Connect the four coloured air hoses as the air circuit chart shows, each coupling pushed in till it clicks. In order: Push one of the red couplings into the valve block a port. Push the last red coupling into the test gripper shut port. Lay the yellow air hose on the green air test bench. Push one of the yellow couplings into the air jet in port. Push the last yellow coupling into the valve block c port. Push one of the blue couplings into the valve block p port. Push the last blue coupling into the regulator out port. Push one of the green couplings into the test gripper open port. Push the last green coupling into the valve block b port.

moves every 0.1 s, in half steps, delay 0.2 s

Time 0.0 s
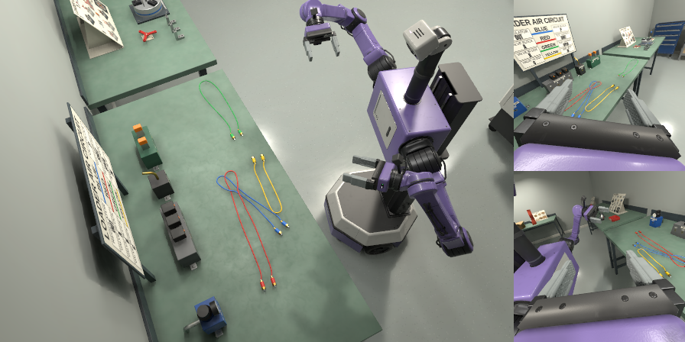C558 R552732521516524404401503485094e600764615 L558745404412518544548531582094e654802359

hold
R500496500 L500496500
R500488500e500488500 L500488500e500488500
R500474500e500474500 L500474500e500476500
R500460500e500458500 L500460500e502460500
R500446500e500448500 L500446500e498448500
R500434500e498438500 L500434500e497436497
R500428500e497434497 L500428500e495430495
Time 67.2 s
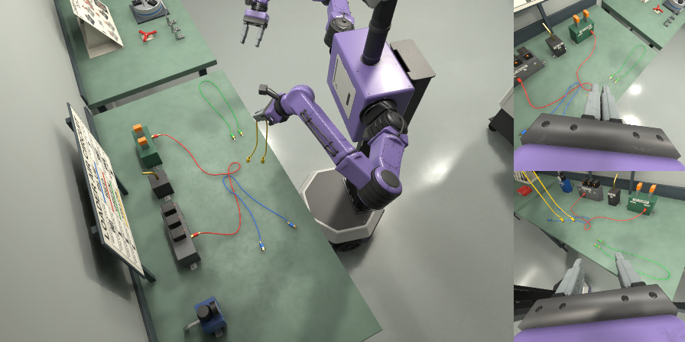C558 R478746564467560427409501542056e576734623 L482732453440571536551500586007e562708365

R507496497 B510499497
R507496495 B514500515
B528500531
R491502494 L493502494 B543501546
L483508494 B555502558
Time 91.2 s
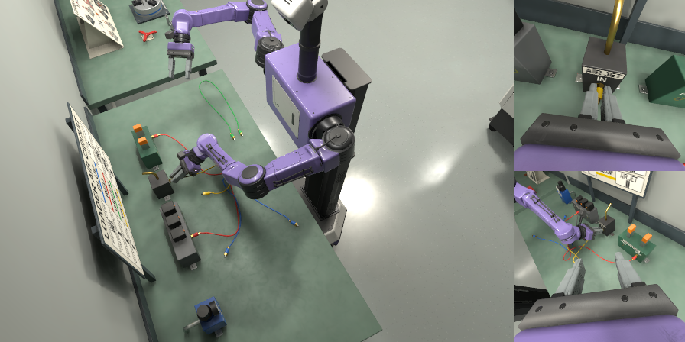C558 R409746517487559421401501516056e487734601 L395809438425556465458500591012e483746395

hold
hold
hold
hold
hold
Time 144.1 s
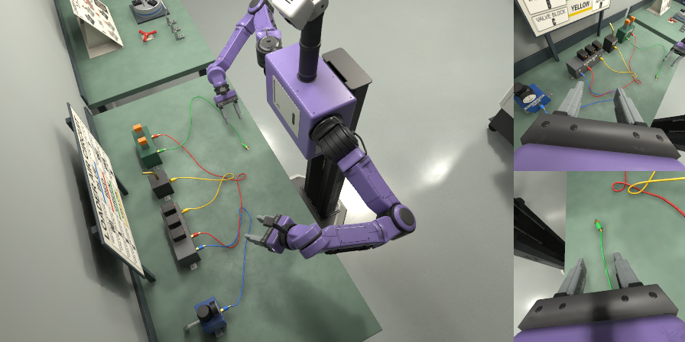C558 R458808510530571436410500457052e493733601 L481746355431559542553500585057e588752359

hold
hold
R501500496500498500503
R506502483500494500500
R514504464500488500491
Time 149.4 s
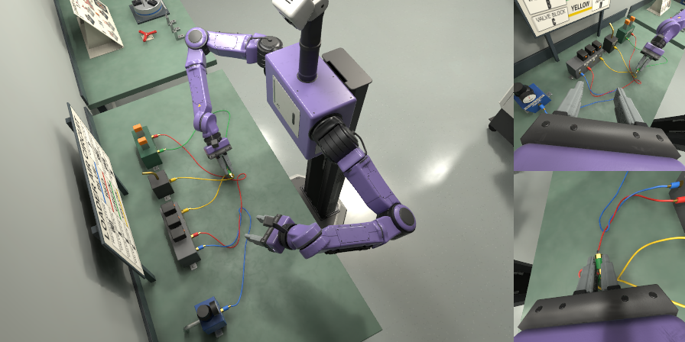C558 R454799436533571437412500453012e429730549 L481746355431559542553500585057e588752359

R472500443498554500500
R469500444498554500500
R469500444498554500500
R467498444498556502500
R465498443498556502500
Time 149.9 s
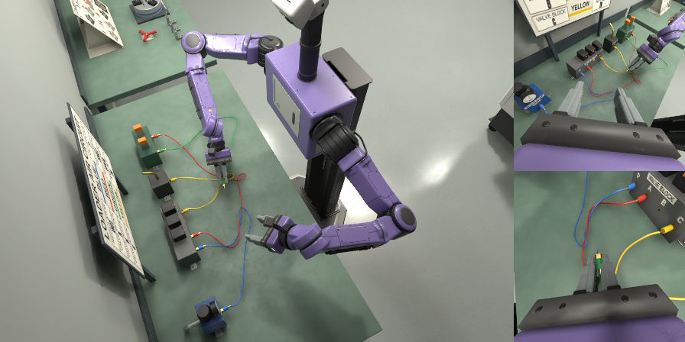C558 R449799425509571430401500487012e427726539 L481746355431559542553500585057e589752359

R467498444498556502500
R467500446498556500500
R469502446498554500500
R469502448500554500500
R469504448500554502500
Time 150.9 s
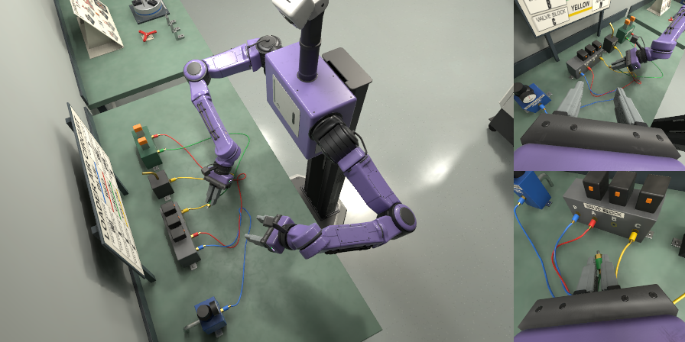C558 R437800404460571441417500556012e429739513 L481746355431559542553500585057e589752359

R463522465500554502500
R462530469500554502500
R461534475500552500500
R461538481500544500500
R464536488500532500500
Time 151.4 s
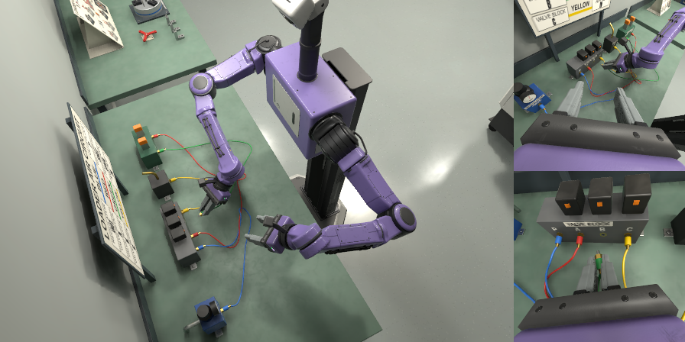C558 R429804396442571459442500582012e435741497 L481746355431559542553500585057e589752359

R475528492500520500500
R486516497
hold
hold
hold
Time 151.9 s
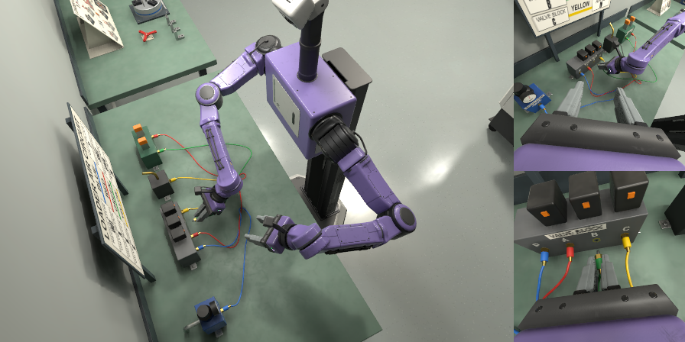C558 R424809394436571470458500591012e441745488 L481746355431559542553500585057e589752359

R489502495
R477502491500502502500
R472502488
R476500489
R479498491500500500500
R481498492
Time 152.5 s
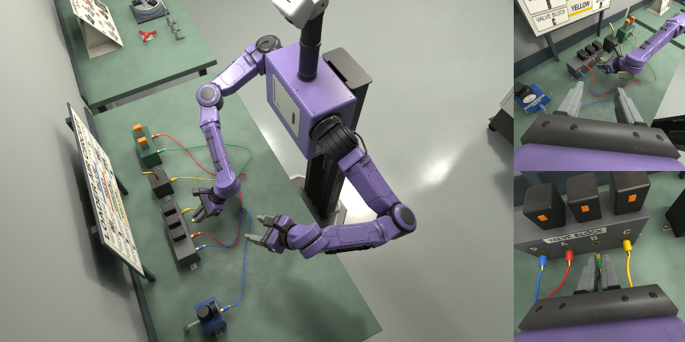C558 R422810393435570471459500591012e442745487 L481746355431559542553500585057e589752359

R481498492
R479500491
R479500491
R475500490
R474500490
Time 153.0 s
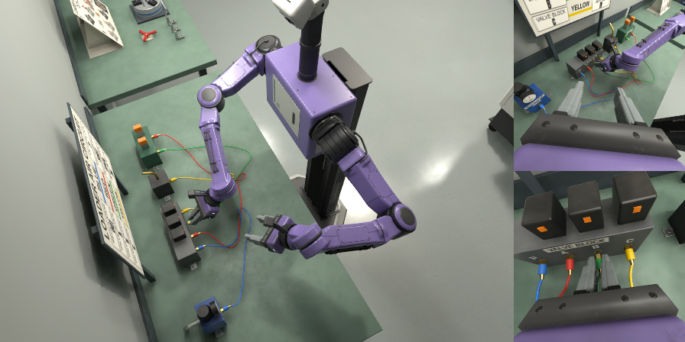C558 R418810391435571471459500591012e443746486 L481746355431559542553500585057e589752359

R472500490
hold
hold
R486500497
R494500501
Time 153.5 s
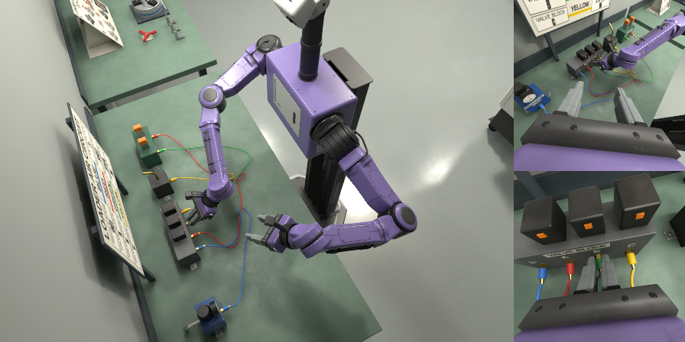C558 R417809390436572471459500591012e444746485 L482746356431559542553501585057e589752359

R500500502
R503500505
R505500505
hold
hold
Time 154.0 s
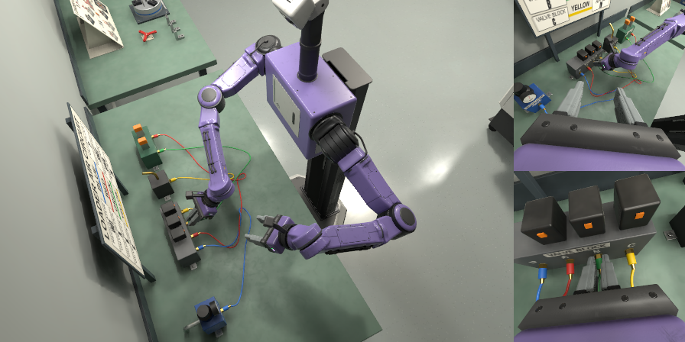C558 R417809390436571471459500591012e443746486 L481746355431559542553500585057e588752359

hold
R500500502
R496500501502500500514
hold
R496500499
hold
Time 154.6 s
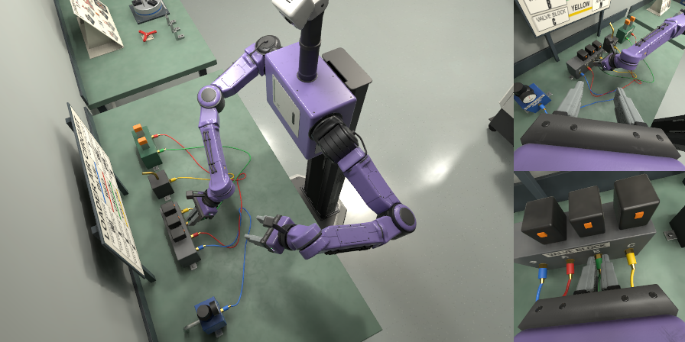C558 R417809390435570471459500591023e443746486 L481746355431559542553500585057e589752359

R500498500
R507484504
R515466507
R526442512
R535424516500500500514
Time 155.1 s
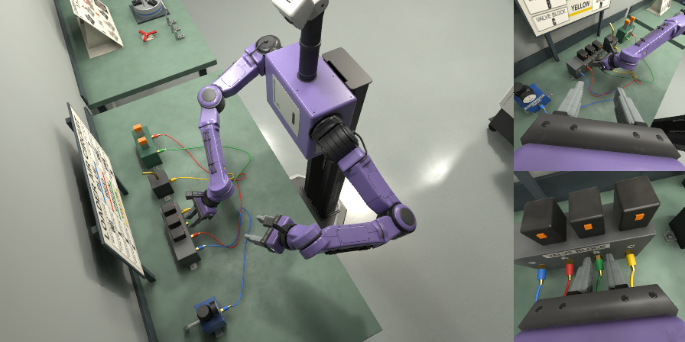C558 R416809390435570471459499591026e443746486 L481746355431559542553500585057e589752359

R550410523
R561402528500500498537
R570398534
R578400536500502500519
R578410536
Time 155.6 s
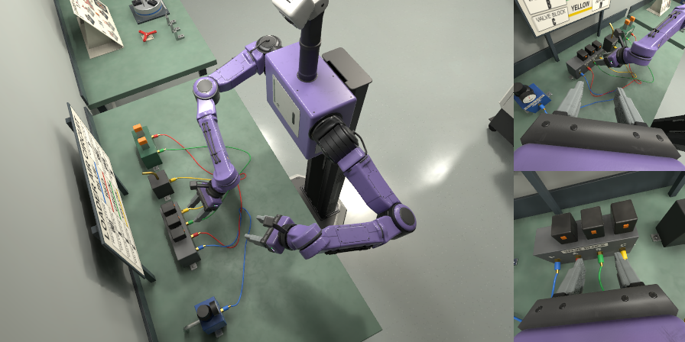C558 R423795393435570471459500591065e439736489 L481746355431559542553500585057e589752359

R575422533500502500510
R561438528
R548454523
R530472515
R515484507502500500500
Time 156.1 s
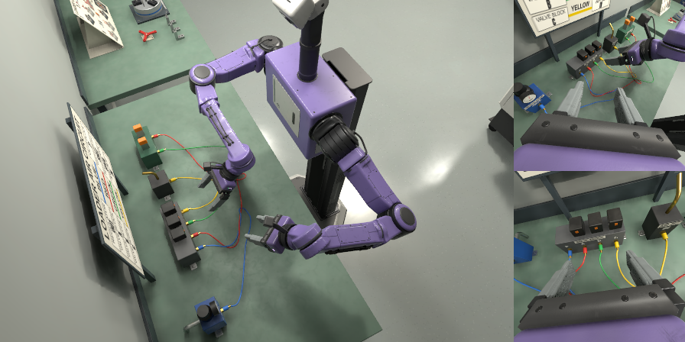C558 R438778400435570470459501591094e438724490 L481746355431559542553500585057e589752359

hold
hold
hold
hold
hold
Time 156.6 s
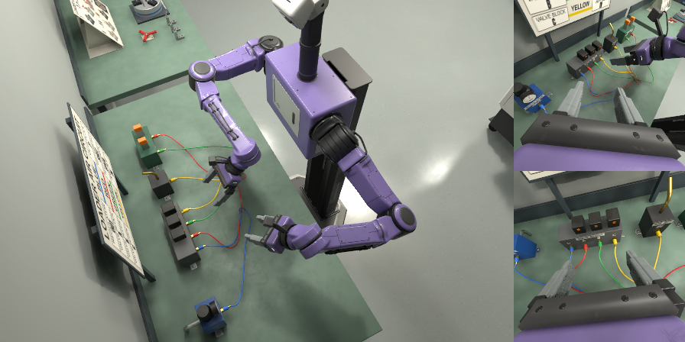C558 R441775402435570471459500591094e438721490 L481746355431559542553500585057e589752359

hold
hold
hold
hold
hold
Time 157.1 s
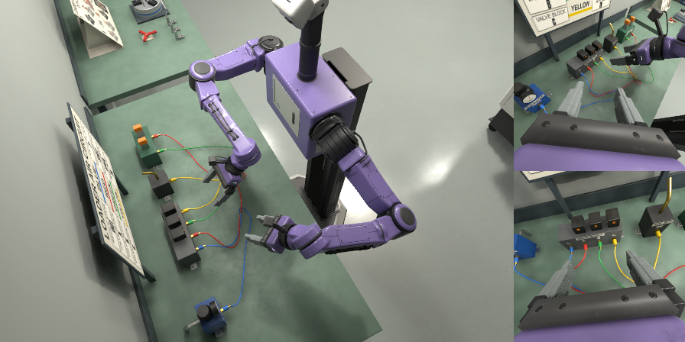C558 R441775402435570471459500591094e438721490 L481746355431559542553500585057e589752359

hold
hold
hold
hold
hold
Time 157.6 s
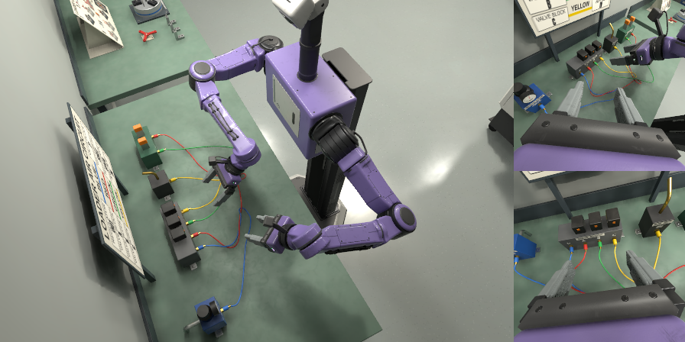C558 R441775402435570471459500591094e438721490 L481746355431559542553500585057e589752359

done
